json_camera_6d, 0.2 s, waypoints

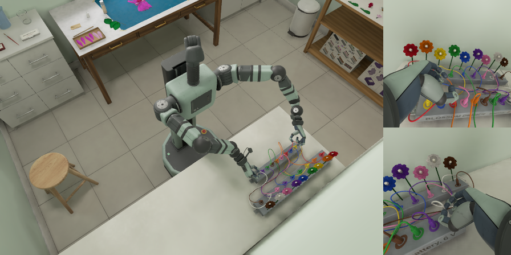R 397 272 1571, 88 28 38, -9 89 -44, 0, tips 15 30 90, 17 43 92, 6 37 55, -8 35 49. L 606 99 1587, -55 83 11, -77 -55 34, 13, tips 15 -22 91, 14 -57 91, 6 -37 62, -8 -34 56. Base. Camera 1570, -3 -50 -86
{"right": {"position": [0.397, 0.272, 1.571], "rotation": [0.458, -0.356, -0.815, -0.090, 0.893, -0.441], "gripper": 0.000, "thumb": [0.015, 0.030, 0.090], "index": [0.017, 0.043, 0.092], "middle": [0.006, 0.037, 0.055], "ring": [-0.008, 0.035, 0.049]}, "left": {"position": [0.606, 0.099, 1.587], "rotation": [-0.339, -0.101, -0.935, -0.766, -0.548, 0.337], "gripper": 0.013, "thumb": [0.015, -0.022, 0.091], "index": [0.014, -0.057, 0.091], "middle": [0.006, -0.037, 0.062], "ring": [-0.008, -0.034, 0.056]}, "base": [0.000, 0.000, 0.000]}

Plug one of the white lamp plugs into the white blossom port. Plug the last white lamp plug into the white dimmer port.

{"right": {"position": [0.396, 0.274, 1.574], "rotation": [0.461, -0.354, -0.814, -0.090, 0.893, -0.440], "gripper": 0.000, "thumb": [0.016, 0.037, 0.087], "index": [0.017, 0.036, 0.088], "middle": [0.006, 0.037, 0.055], "ring": [-0.008, 0.036, 0.047]}, "left": {"position": [0.606, 0.099, 1.588], "rotation": [-0.335, -0.099, -0.937, -0.771, -0.542, 0.333], "gripper": 0.013, "thumb": [0.014, -0.021, 0.091], "index": [0.014, -0.057, 0.091], "middle": [0.006, -0.036, 0.062], "ring": [-0.008, -0.034, 0.056]}, "base": [0.001, 0.000, 0.000]}
